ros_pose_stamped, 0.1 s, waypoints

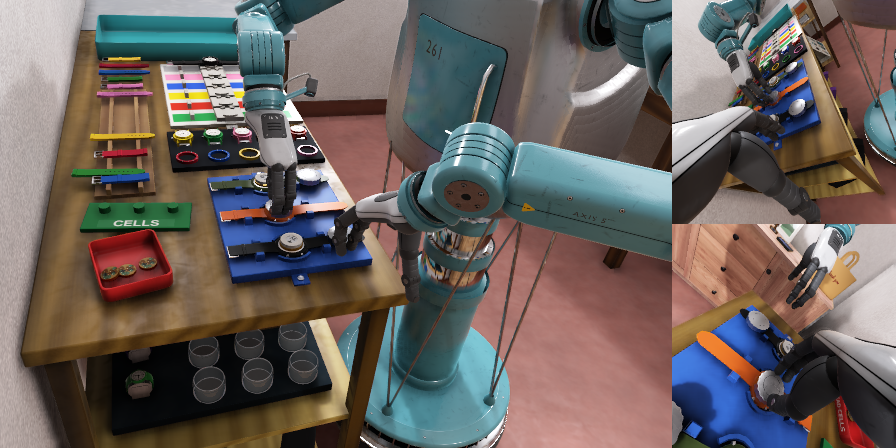R 419 -30 845, 2 -1 -100, 25 97 0, 26, tips 13 27 123, 23 68 125, 6 68 124. L 388 200 874, 0 2 -100, -19 98 2, 96, tips 16 12 123, 24 -106 124, 6 -106 126. Base. Camera 735 593 1297, -47 -67 -57, -86 51 11
right_pose: {position: {x: 0.4191, y: -0.0304, z: 0.8451}, orientation: {x: 0.124, y: 0.992, z: -0.002, w: 0.009}}
right_gripper: {position: 0.0264}
right_thumb: {thumb_x: 0.0130, thumb_y: 0.0268, thumb_z: 0.1235}
right_index: {index_x: 0.0231, index_y: 0.0684, index_z: 0.1250}
right_middle: {middle_x: 0.0061, middle_y: 0.0680, middle_z: 0.1244}
left_pose: {position: {x: 0.3876, y: 0.2002, z: 0.8738}, orientation: {x: 0.095, y: -0.995, z: -0.009, w: 0.001}}
left_gripper: {position: 0.0960}
left_thumb: {thumb_x: 0.0155, thumb_y: 0.0122, thumb_z: 0.1229}
left_index: {index_x: 0.0238, index_y: -0.1056, index_z: 0.1240}
left_middle: {middle_x: 0.0061, middle_y: -0.1060, middle_z: 0.1256}
base: {forward: 0.0000, left: 0.0000, turn_left: 0.000}

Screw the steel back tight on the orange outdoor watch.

right_pose: {position: {x: 0.4167, y: -0.0303, z: 0.8379}, orientation: {x: 0.125, y: 0.992, z: -0.001, w: 0.008}}
right_gripper: {position: 0.0399}
right_thumb: {thumb_x: 0.0150, thumb_y: 0.0177, thumb_z: 0.1245}
right_index: {index_x: 0.0242, index_y: 0.0774, index_z: 0.1250}
right_middle: {middle_x: 0.0061, middle_y: 0.0769, middle_z: 0.1254}
left_pose: {position: {x: 0.3877, y: 0.1999, z: 0.8738}, orientation: {x: 0.096, y: -0.995, z: -0.002, w: 0.003}}
left_thumb: {thumb_x: 0.0154, thumb_y: 0.0117, thumb_z: 0.1233}
left_index: {index_x: 0.0237, index_y: -0.1055, index_z: 0.1240}
left_middle: {middle_x: 0.0059, middle_y: -0.1059, middle_z: 0.1251}
base: {forward: -0.0004, left: 0.0004, turn_left: 0.000}
